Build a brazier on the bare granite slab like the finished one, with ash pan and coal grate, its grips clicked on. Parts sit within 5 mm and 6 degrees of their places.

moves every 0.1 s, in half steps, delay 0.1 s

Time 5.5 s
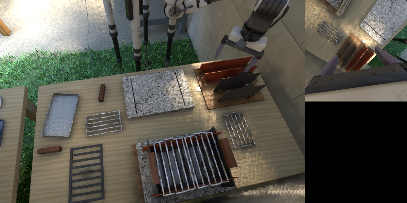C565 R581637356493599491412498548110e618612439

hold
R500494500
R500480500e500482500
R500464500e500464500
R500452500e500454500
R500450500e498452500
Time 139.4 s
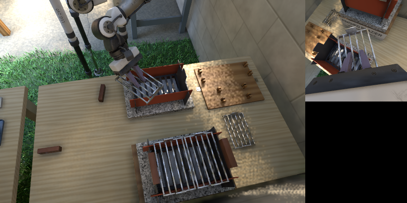C565 R498651342547578459434500425024e515602444

R561502534500536500500
R561504534500538500500
R559506536500538500500
R559508536500536498500
R559512536500536498500
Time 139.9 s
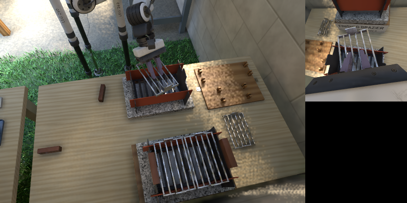C565 R514652351529578445412499452024e512616472

R555522534500534500500
R547534532500530500500
R533548521500520498500
R518558513500512498500
R508556506
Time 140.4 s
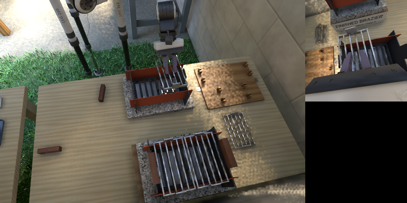C565 R527659359513578438402500479024e507630483

R502544502
R498524500
hold
hold
hold
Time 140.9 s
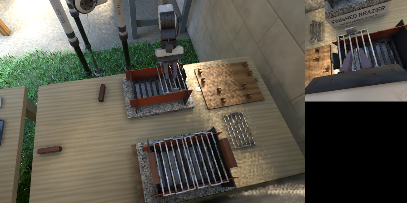C565 R528669360512578438402500481024e507635484

hold
R500506500500502502500
R500512498500502504500
R500514498
R498514500
R500514502
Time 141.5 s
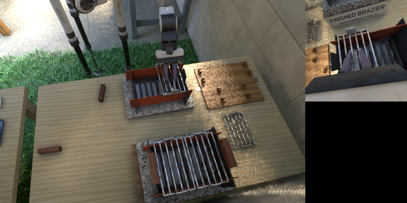C565 R528672360510578438402498482024e507637484

R500512502
hold
R498502500
hold
R500500500502502502500
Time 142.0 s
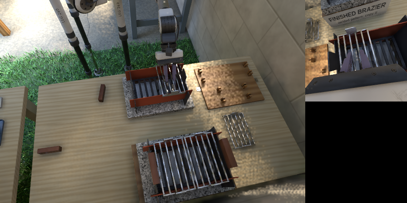C565 R528674360511578438402499482024e506638484

hold
hold
R498502500500500500510
R498502500500500500504
R500502500502500502500
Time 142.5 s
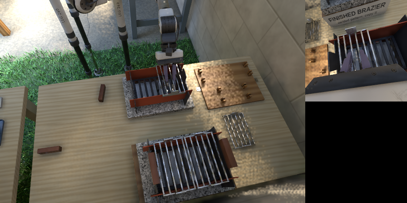C565 R528674360510578438402499482024e506638484

hold
hold
hold
R500496500
R500478500
R500456496
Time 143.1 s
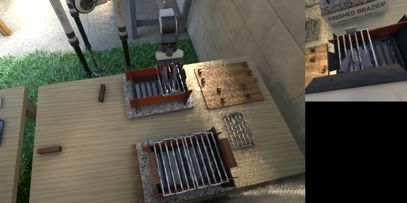C565 R528674360509578439402498482028e507638484

R503438480
R505430462
R506438438
R507452418
R509472406498502498500
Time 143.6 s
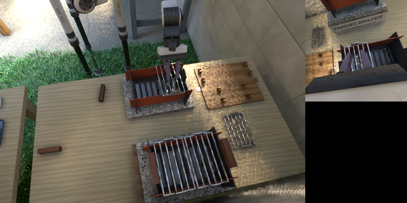C565 R529658352509578439402498482028e511629476

R509492404
R509518406
R507536410
R507546420
R506546430500500498500
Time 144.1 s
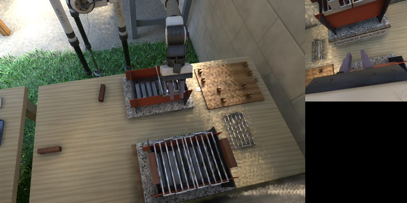C565 R531658327509578438401499484028e518626452

R506538448
R503528464
R503516484
hold
hold
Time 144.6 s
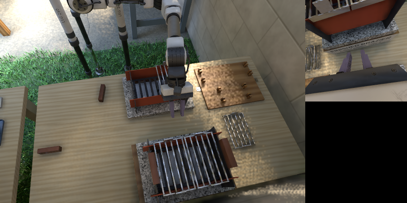C565 R532667314510578438401499484028e520629440

R500500500
hold
B499503500
B498507500
B497512500
B495517500
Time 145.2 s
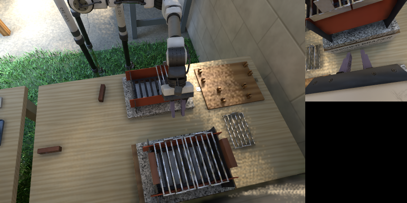C565 R533667314510578438401499484028e521629440

B494522500
B493526500
B491530500
B490533500
B490536500
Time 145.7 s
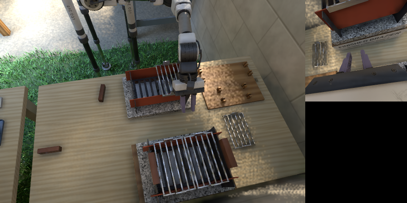C565 R545667320510578438401499484028e532629446

B489539500
B488541500
B488542500
B488542500
B488543500
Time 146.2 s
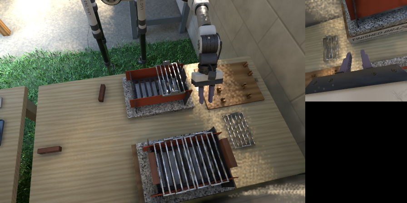C565 R565667330510578438401499484028e552629456

B488543500
B488542499
B489540499
B490537500
B490534500
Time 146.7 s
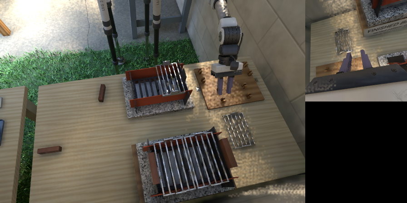C565 R586667341510578438401499484028e573629466

B491532500
B492528500
B493524500
B494520500
B496515500
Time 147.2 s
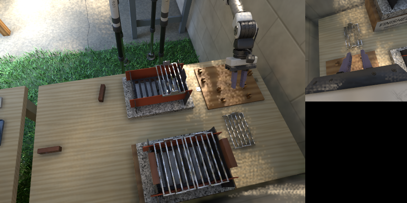C565 R601667348510578438401499484028e589629474

B497510500
B498505500
hold
hold
hold
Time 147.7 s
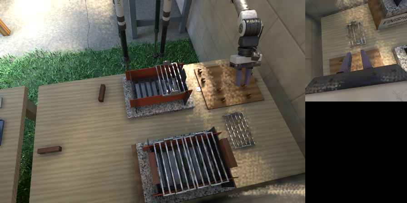C565 R606667351510578438401499484028e593629476

hold
hold
R503510482
R505520462
R506532442
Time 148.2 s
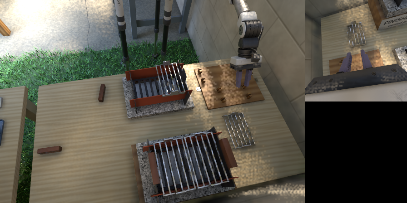C565 R606668348510578438401499484028e593630475

R508538430
R511542422
R513544418500500498500
R511542422
R508538430
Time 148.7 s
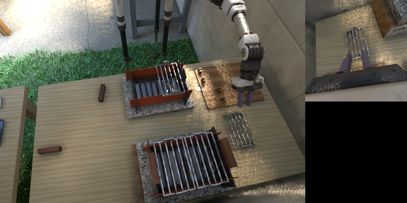C565 R609679328510578438401499484028e591635456

R508528448
R507518464
R505508482
R500504494
hold
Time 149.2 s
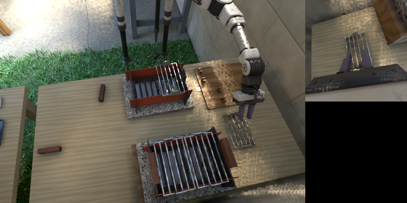C565 R610685318510578438401500484028e587638442

hold
R500518490
R503540478
R503558470500502498500
R505562468
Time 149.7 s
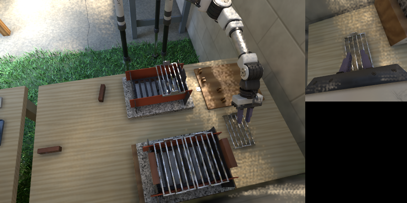C565 R611690315510578438401500484028e585640440

R503556474
R503544482
R502536488
R502530492
R500520496
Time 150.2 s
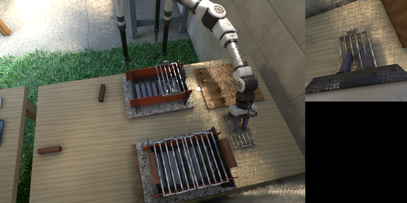C565 R611703309510578438401500485028e580647432

hold
hold
hold
hold
R500500500500500500472
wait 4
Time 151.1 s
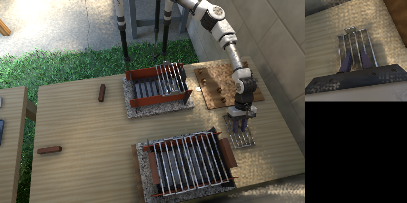C565 R612705309510578438401500484025e579648431

hold
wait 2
R498474500
R496448502
R490418510
R477404519
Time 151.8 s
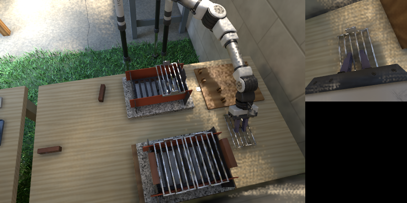C565 R611700309510578438401501484024e581646432

R459404531
R443416540
R430432550498500502500
R422444555
R418450559
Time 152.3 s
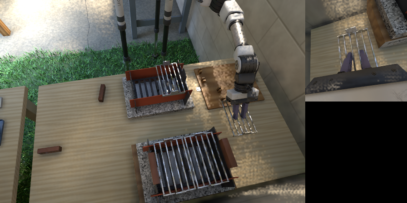C565 R599678318511577438401501484024e588633445

R418450559
R416452559
R414452557500498502500
R410456551
R406460549
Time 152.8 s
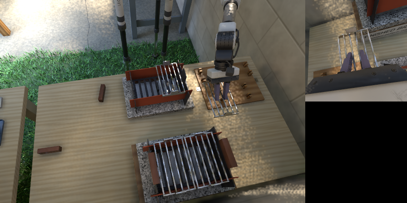C565 R577665334511577437401500483024e591624458

R402464545
R399468540
R395472534
R391476530
R391480524
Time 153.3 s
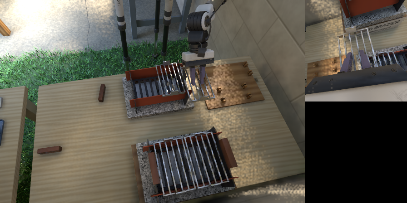C565 R550656346511578438401500483024e591616459

R389486520500498502500
R387488518
R387490516
R389492516
R393496516
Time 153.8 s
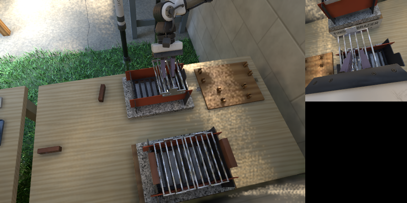C565 R521653352512578438402500482024e585608444

R411516513
R438536510
R466546505
R486542504
R496524502
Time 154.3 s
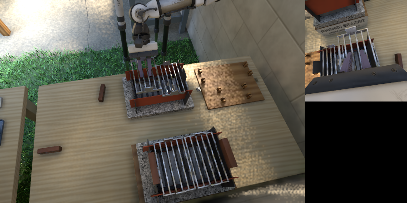C565 R501659355512578438402500482024e576607427

hold
hold
hold
hold
R508506502
R514514502502498498500e506498508
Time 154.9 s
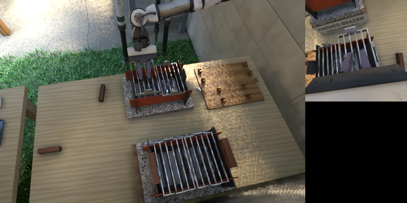C565 R500662355511578438402500482024e576609426

R512516502e502500504
R504514502e502504500
R500516502e502506498
R500516500
R500516500
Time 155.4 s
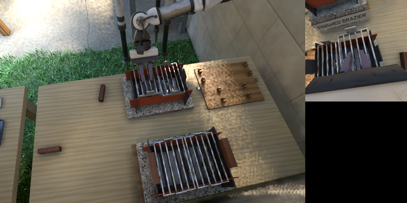C565 R502666355513578439402501481024e577610427

R500516502
R500514502
R500514500
R500514500
R500512500
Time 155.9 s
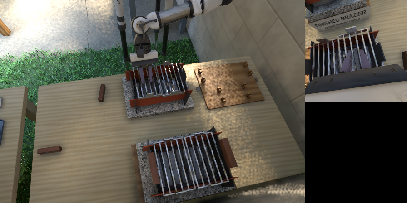C565 R502671355513578439402501481024e577612426

R500512502
R500512502
R500508500
hold
hold
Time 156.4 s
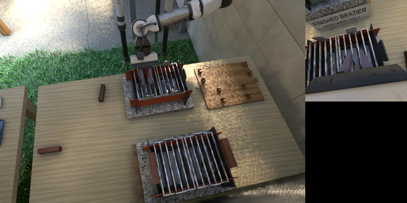C565 R502674355513578439402501481024e577614425

R500502500500500502510
R500502500500500502504
hold
hold
hold
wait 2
